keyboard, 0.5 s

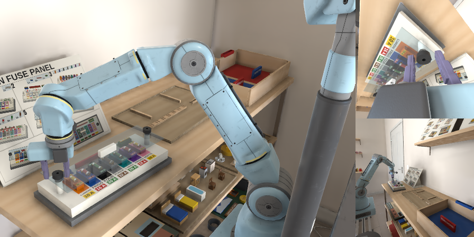R -261 565 747, 0 100 1, -98 1 -21, 38. Base. Camera 677, 2 47 88, 100 -5 0

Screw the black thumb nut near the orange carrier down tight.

> a11 w11 q54
